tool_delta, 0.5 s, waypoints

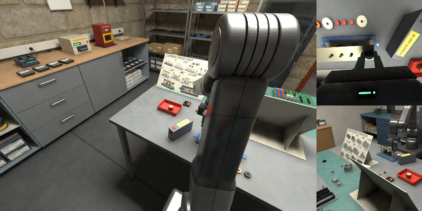R 251 518 504, 0 100 0, -86 0 50, 25. Base. Camera 625, 0 61 80, 100 0 0

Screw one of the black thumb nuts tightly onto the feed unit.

R500500500500500635475 B500500500
